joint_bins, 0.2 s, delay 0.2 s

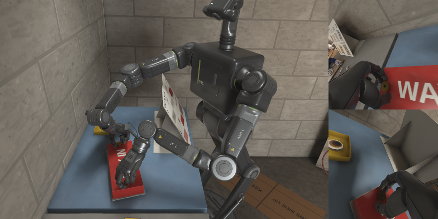R joints 76 11 -95 55 97 -110 -156, 456 -128 62, 0 0 -100, -93 -38 0, 31, tips 15 24 124, 24 70 125, 6 70 125, -10 40 65, -22 39 58. L joints 33 14 -42 98 -1 -97 60, 505 117 62, 0 0 -100, -92 -39 0, 31, tips 15 -23 124, 24 -69 125, 6 -70 125, -10 -40 66, -21 -39 59. Torso joints 387. Base. Camera 707 759 750, -42 -77 -49, -88 47 3

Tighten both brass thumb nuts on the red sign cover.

127 128 130 126 130 128 133 47 128 130 128 128 126 128 128 125 128 128 128 128 128 128 128 128 130 128 130 132 132 123 47 128 126 128 128 130 128 128 131 128 128 128 128 128 128 128 128 128 128 128
